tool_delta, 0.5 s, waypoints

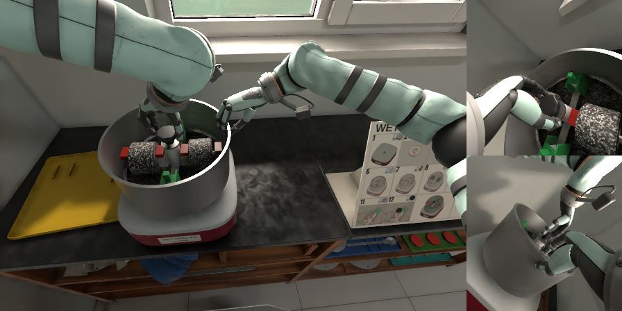R -9 311 348, -37 93 -7, -91 -38 -18, 0, tips 13 32 104, 18 44 105, 4 44 105. L -140 295 323, 3 100 2, 90 -1 -44, 49, tips 13 -8 105, 17 -70 105, 3 -70 105. Base. Camera 564, 1 75 66, 100 -1 0

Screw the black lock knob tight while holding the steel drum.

R500501500500500500501t502513495i499493497m499492496 L498500501500500503482t500489500i500511500m500512500 B500500500
